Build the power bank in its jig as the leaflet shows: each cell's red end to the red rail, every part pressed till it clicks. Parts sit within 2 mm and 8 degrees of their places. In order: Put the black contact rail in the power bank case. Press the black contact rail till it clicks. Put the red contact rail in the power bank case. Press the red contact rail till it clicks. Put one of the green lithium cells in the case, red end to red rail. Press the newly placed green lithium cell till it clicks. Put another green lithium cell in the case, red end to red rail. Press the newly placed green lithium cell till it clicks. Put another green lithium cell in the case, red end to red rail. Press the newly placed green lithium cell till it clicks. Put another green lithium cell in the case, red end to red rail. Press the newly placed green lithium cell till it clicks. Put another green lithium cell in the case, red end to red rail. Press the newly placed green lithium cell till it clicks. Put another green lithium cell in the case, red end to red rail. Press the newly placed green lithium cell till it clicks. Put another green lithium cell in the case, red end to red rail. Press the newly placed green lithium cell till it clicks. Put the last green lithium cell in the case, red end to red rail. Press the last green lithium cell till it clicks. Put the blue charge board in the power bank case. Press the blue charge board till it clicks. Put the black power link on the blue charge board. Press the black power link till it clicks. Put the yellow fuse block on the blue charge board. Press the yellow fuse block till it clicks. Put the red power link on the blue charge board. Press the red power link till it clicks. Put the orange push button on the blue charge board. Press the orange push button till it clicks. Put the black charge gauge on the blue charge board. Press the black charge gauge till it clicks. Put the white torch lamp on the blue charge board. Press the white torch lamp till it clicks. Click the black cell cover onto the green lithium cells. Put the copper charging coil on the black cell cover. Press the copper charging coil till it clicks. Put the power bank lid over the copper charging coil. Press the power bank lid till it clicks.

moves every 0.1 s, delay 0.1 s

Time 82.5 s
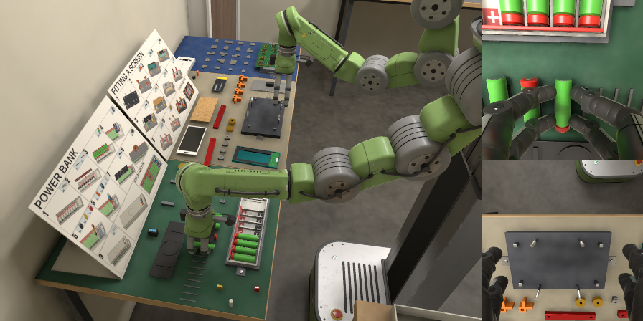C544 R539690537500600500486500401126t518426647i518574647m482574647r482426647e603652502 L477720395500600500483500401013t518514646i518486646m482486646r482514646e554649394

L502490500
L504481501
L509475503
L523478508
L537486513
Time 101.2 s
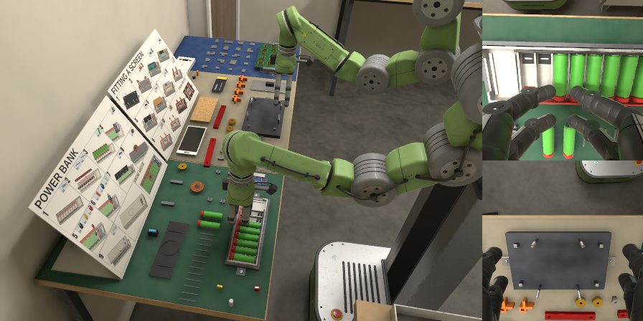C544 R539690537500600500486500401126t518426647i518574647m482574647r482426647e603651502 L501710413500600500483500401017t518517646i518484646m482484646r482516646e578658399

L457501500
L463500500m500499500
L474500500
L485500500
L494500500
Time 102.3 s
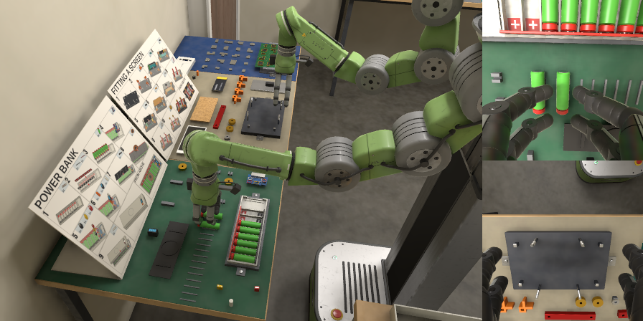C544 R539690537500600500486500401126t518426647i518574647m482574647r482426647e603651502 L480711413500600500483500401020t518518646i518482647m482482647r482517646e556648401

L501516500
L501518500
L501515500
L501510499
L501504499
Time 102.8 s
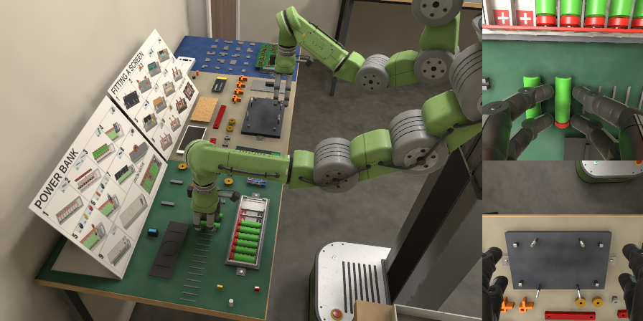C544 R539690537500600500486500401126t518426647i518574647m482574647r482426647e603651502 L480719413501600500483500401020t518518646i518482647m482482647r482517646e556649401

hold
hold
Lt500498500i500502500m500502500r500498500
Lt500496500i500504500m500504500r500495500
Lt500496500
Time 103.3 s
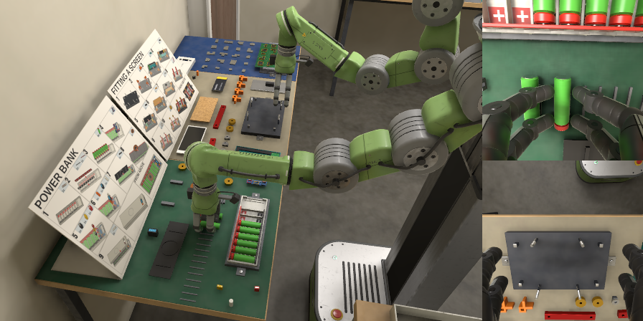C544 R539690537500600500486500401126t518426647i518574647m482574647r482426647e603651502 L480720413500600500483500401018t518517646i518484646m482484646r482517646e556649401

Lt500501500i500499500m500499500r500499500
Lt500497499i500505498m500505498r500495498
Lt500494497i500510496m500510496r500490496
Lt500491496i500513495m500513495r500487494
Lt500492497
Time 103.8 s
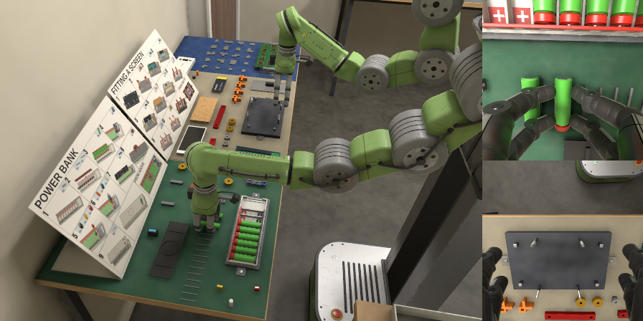C544 R539690537500600500486500401126t518426647i518574647m482574647r482426647e603651502 L480720413500600500483500401014t518515646i518486646m482486646r482515646e556649401

Lr500488495
hold
hold
L502494500
L503487500
L509478501
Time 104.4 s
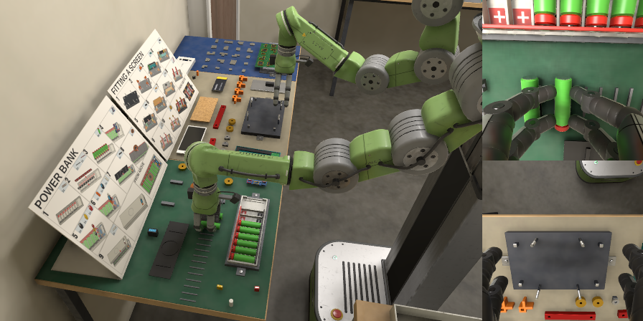C544 R539690537500600500486500401126t518426647i518574647m482574647r482426647e603651502 L480719413500600500483500401013t518514646i518486646m482486646r482514646e556649401

L519474503
L535480505
L548489507
L553497508
L549500508
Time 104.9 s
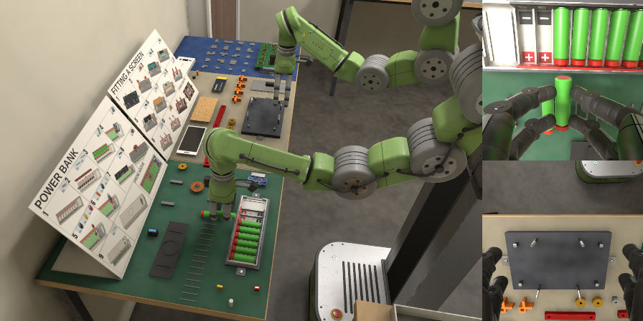C544 R539690537500600500486500401126t518426647i518574647m482574647r482426647e603651502 L493710415499600500483500401012t518514646i518486646m482486646r482514646e570655401

L535505505
L520508503
L509506501
hold
hold
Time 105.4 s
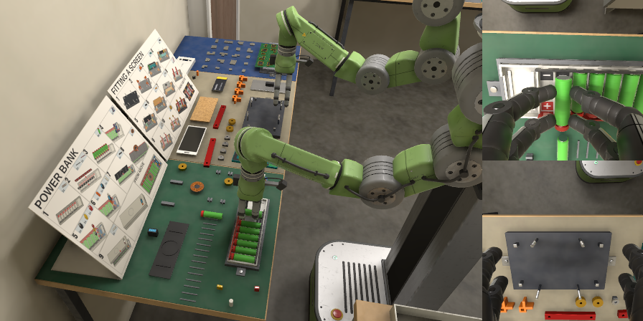C544 R539690537500600500486500401126t518426647i518574647m482574647r482426647e603651502 L509712418500600500483500401012t518514646i518486646m482486646r482514646e584660399

hold
L501503500500499500500
L501507500
L501509500
L501508500
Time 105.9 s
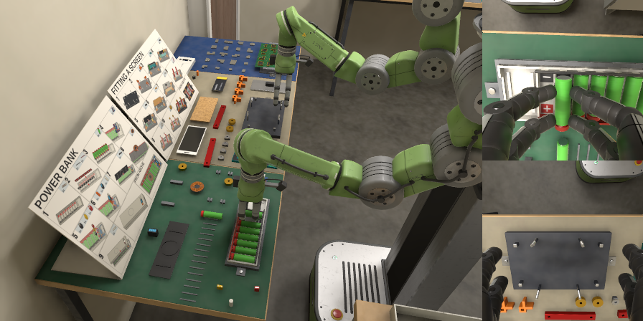C544 R539690537500600500486500401126t518426647i518574647m482574647r482426647e603651502 L510713418500600500484500401012t518514646i518486646m482486646r482514646e584661399

L501505499
L501501499500500501500
hold
hold
Lt500495498i500509496m500510496r500492497
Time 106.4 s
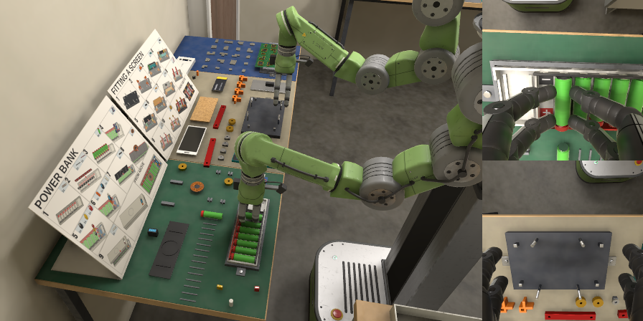C544 R539690537500600500486500401126t518426647i518574647m482574647r482426647e603651502 L510716418500600500484500401012t518514646i518486646m482486646r482514646e584661399

Lt500498499i500503499m500503499r500497499
Lt500501500i500499500m500499500r500501500
Lt500502500i500499500m500499500
Lt500503500i500499500m500499500r500503500
hold
Li500499500
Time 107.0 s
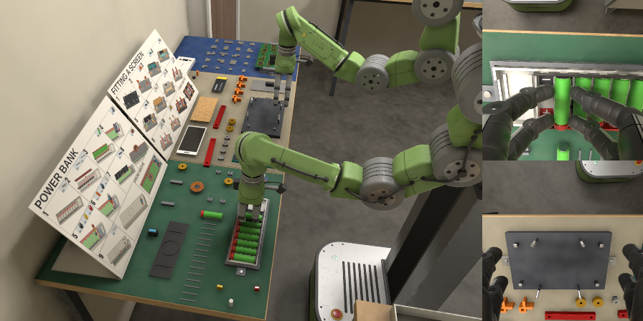C544 R539690537500600500486500401126t518426647i518574647m482574647r482426647e603651502 L510716418500600500484500401015t518514645i518484646m482483646r482514645e584661399

Lt500503501r500503501
L501498499r500504501
L501494499t500504502
L501491499500501500500
L501493499m500499500
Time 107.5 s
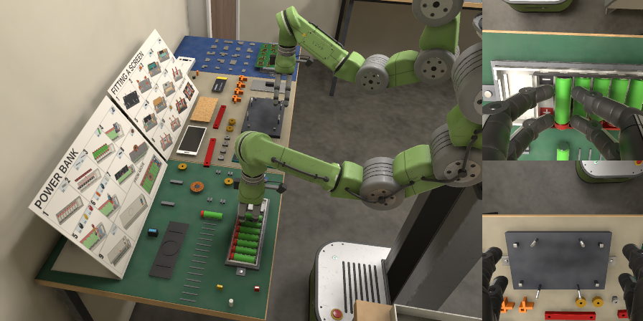C544 R539690537500600500486500401126t518426647i518574647m482574647r482426647e603651502 L510715418500600500484500401017t518516645i518483646m482483646r482517646e584661399

Li500499500m500498500
hold
Lt500497500i500502501m500502501r500499501
Lt500495500i500504501m500504501r500497501
Lt500495500i500505500m500505500r500496501
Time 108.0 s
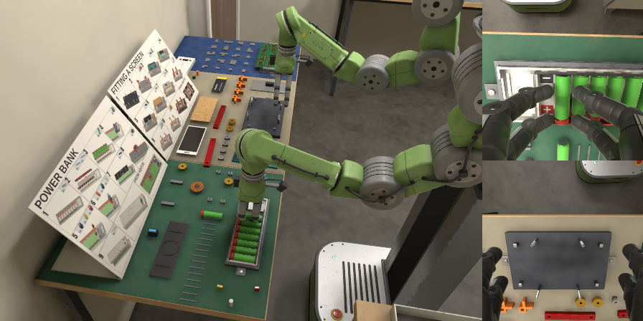C544 R539690537500600500486500401126t518426647i518574647m482574647r482426647e603651502 L510713418500600500483500401018t518517647i518483647m482483647r482518646e584661399

Lt500495500i500506500m500506500r500495500
Lt500495500i500506500m500506500r500494500
Lt500495500i500506500m500506500r500494500
Lt500495500i500506500m500506500r500494500
Lt500495500i500506500m500506500r500494500
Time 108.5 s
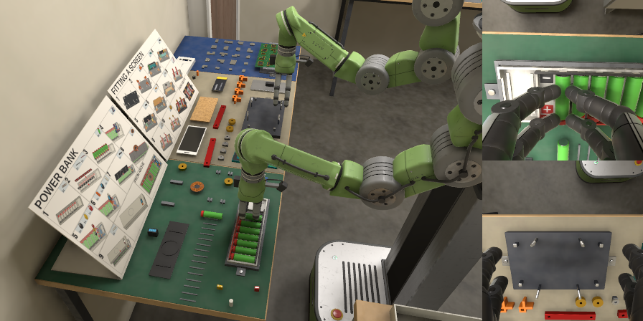C544 R539690537500600500486500401126t518426647i518574647m482574647r482426647e603651502 L510713418500600500483500401002t518509647i518491647m482491647r482511647e584661399

Lt500498499i500502499m500502499r500496499
L501503499t500495497i500509495m500509495r500491496
L501506499t500497498i500505497m500505497r500495497
L501508499
L501511499
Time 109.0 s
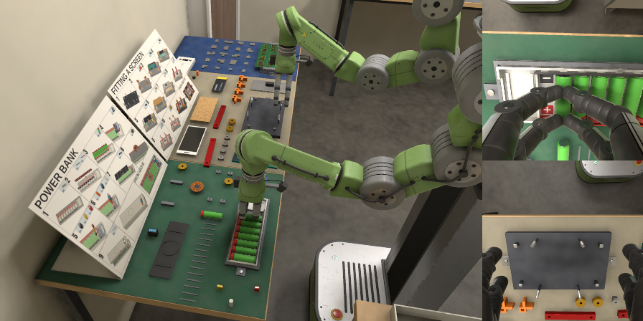C544 R539690537500600500486500401126t518426647i518574647m482574647r482426647e603651502 L510714418499600500483500401000t518506646i518494646m482493646r482509647e584661399

L501512499t500496498i500508496m500508496r500491496
L501510499
L501511498500500499500i500508497
L501512498r500491497
hold
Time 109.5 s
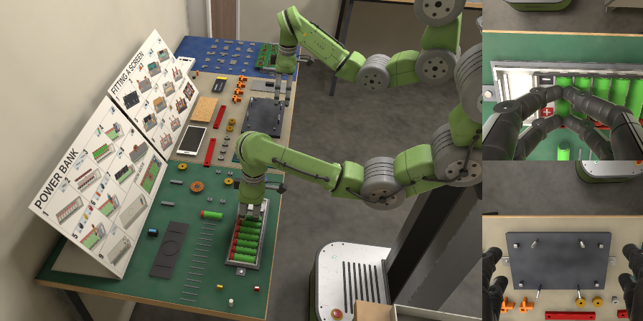C544 R539690537500600500486500401126t518426647i518574647m482574647r482426647e603651502 L510715418499600500484500401000t518506646i518494646m482493646r482509646e584661399

hold
L501504498
L501497499m500508497
L499489499t500500499i500503498m500504498r500496498
L493483500t500507500i500494500m500494500r500505500
L477486503t500511501i500488501m500488501r500510501
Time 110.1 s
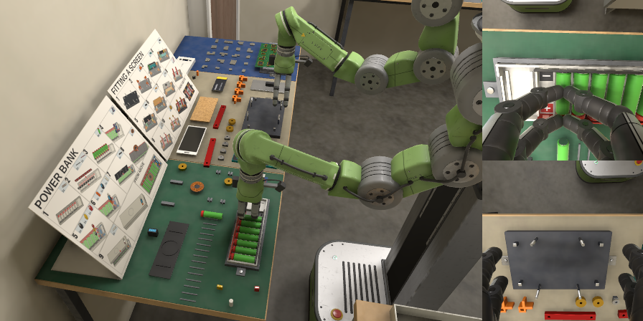C544 R538690537500600500486500401126t518426647i518574647m482574647r482426647e603651502 L508713418500600500483500401000t518507646i518494646m482494646r482507646e583661399

L460492506m500488501r500510501
L450497507
L450501506
L461502505
L475501503
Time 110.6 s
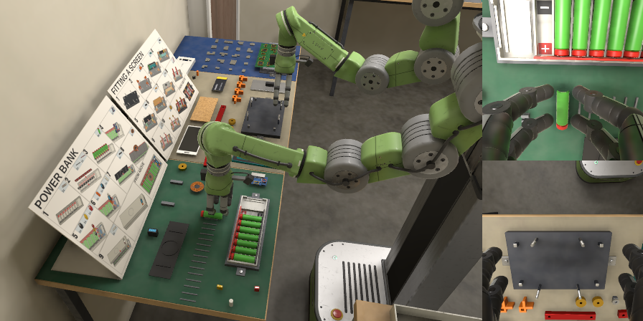C544 R538690537500600500486500401126t518426647i518574647m482574647r482426647e603651502 L486711421501600500483500401019t518518647i518483647m482482646r482518647e563652404

L489499501
hold
hold
hold
hold
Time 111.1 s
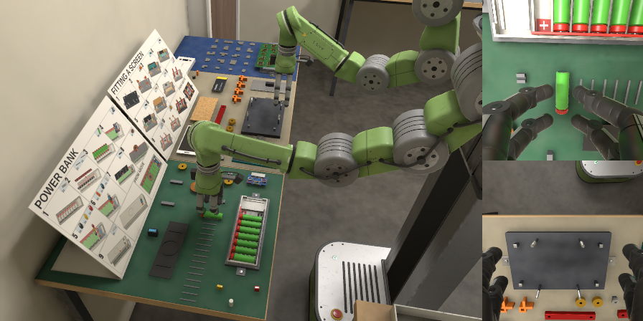C544 R539690537500600500486500401126t518426647i518574647m482574647r482426647e603651502 L482710422500600500483500401019t518518647i518482647m482482646r482518647e557648405

hold
L500500499
L501500499
L501500499
hold
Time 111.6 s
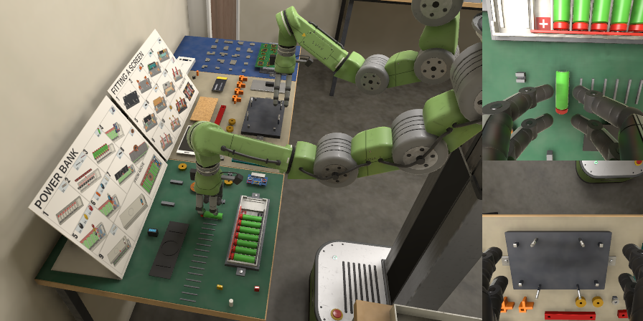C544 R539690537500600500486500401126t518426647i518574647m482574647r482426647e603651502 L481711422500600500483500401019t518518647i518482647m482482646r482518647e557648405

hold
L501505500
L501510500
L501515500
L500517500
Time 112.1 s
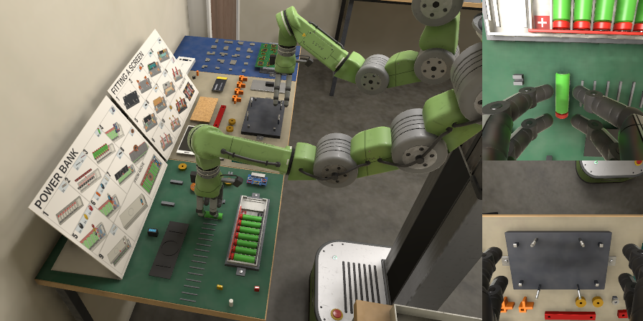C544 R539690537500600500486500401126t518426647i518574647m482574647r482426647e603651502 L481714422500600500483500401019t518518647i518482647m482482646r482518647e557648405

L501516499
L501510500
hold
L502501499
hold
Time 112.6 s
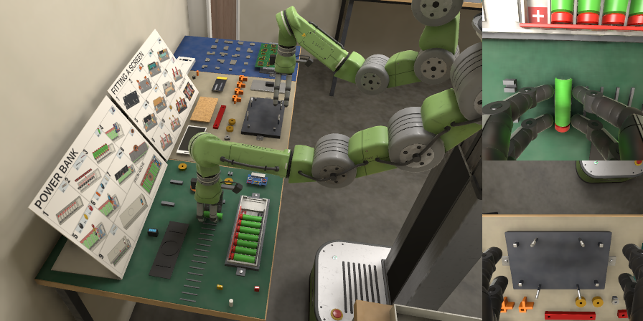C544 R539690537500600500486500401126t518426647i518574647m482574647r482426647e603651502 L481720422500600500483500401020t518518647i518482647m482482646r482518647e556649405

hold
L501499500t500497500i500504500m500502500r500497500
Lt500494500i500506500m500505500r500495500
Lr500495500
Lt500500499i500501499m500505500r500499499
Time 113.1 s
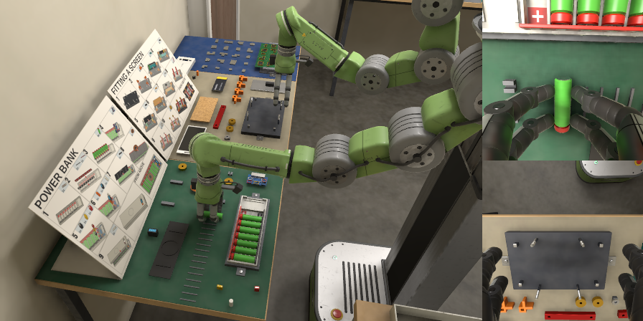C544 R539690537500600500486500401126t518426647i518574647m482574647r482426647e603651502 L481720422500600500483500401016t518516647i518484647m482483646r482516647e556649405

Lt500496498i500507497m500504498r500495498
Lt500492497i500512495m500509496r500489496
Lt500488496i500516494m500512495r500485495
Lm500512495r500486494
Lt500490496
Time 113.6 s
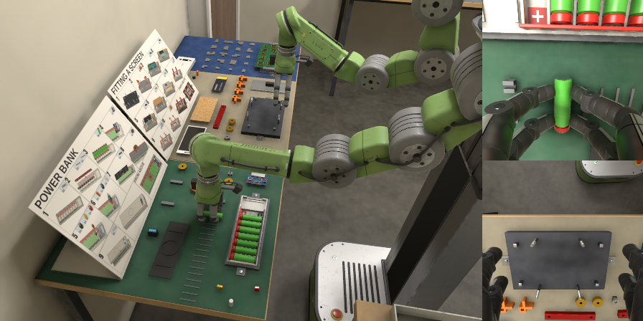C544 R539690537500600500486500401126t518426647i518574647m482574647r482426647e603651502 L481720422500600500483500401013t518514647i518485647m482485646r482514647e556649405

hold
Lr500487495
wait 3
L502498499
hold
hold
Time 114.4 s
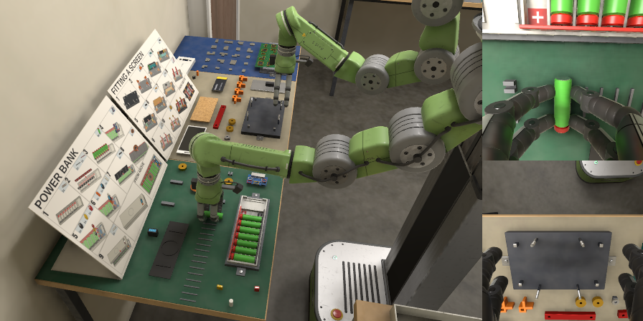C544 R539690537500600500486500401126t518426647i518574647m482574647r482426647e603651502 L481720422500600500483500401013t518514647i518485647m482485646r482514646e556649405

hold
L501493500
L502486500
L509478500
L520475500
L535481501
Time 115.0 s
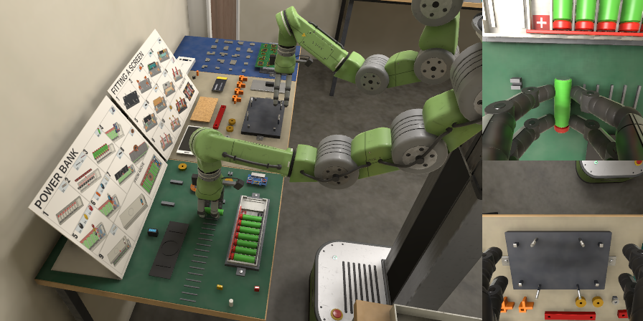C544 R538690537500600500486500401126t518426647i518574647m482574647r482426647e603651502 L483715422500600500483500401013t518514647i518485647m482485646r482514646e558650405

L548490502
L552497502
L549501502
L535506501
L520508500
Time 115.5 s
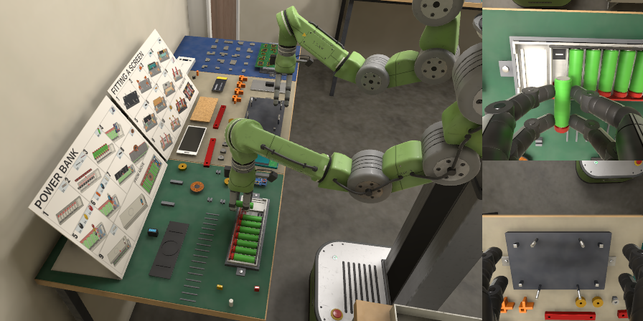C544 R539690537500600500486500401126t518426647i518574647m482574647r482426647e603651502 L506709423499600500483500401013t518514647i518485647m482485646r482514646e579659402

L509506500
hold
hold
L502499499
L502499499
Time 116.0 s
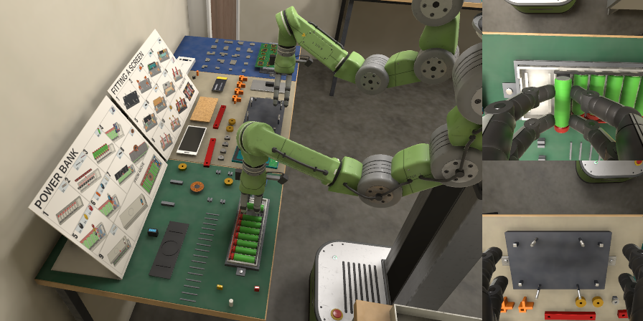C544 R538690537500600500486500401126t518426647i518574647m482574647r482426647e603651502 L511712424500600500483500401013t518514647i518485647m482485646r482514646e584661401

L501503499500499500500
L500508499
L500509499
L500508500
hold
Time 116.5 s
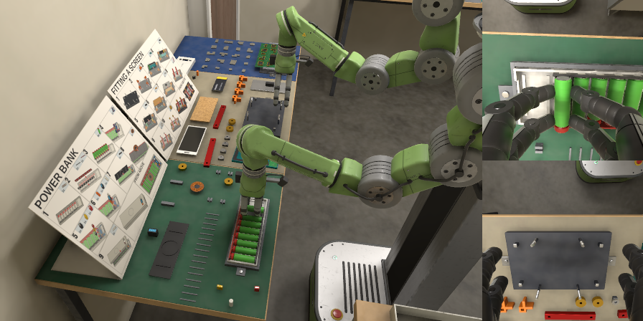C544 R539690537500600500486500401126t518426647i518574647m482574647r482426647e603651502 L511714423500600500484500401013t518514647i518485647m482485646r482514646e584661401

hold
hold
Lt500495498i500508497m500507497r500494498
Lt501500500i500501500m500501500r500499500
Lt500501500i500499500m500499500r500501500
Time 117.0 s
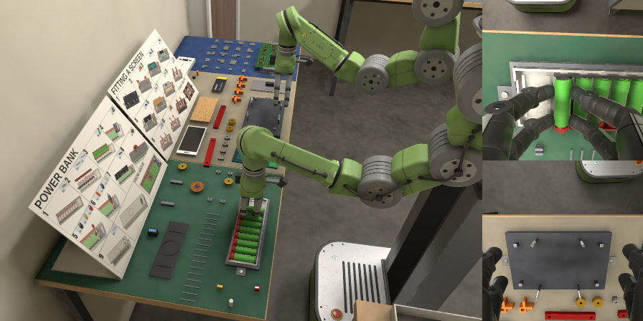C544 R539690537500600500486500401126t518426647i518574647m482574647r482426647e603651502 L511715424500600500484500401014t518514646i518484647m482484646r482514646e584662401

Lt500502500i500499500m500499500r500502500
Lt500503500i500499499m500499499r500503500
L501501498t500504500i500498499m500498499r500504500
Lt500505501r500505501
Lm500499500
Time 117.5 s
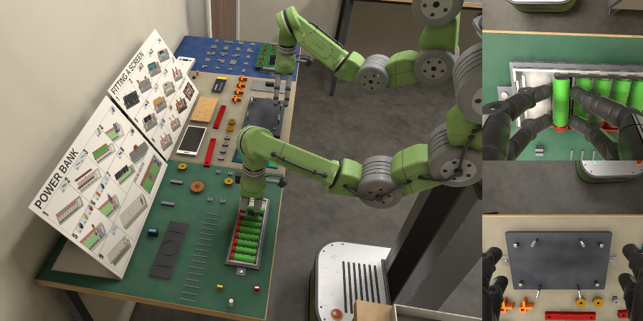C544 R539690537500600500486500401126t518426647i518574647m482574647r482426647e603651502 L511716424500600500484500401018t518515645i518481647m482481646r482515645e584662401

Lt500506501m500501500r500506501
L501500498
L501497498t500507502r500507502
L501492498t500507502
L500491498500501500500t500506502r500505502
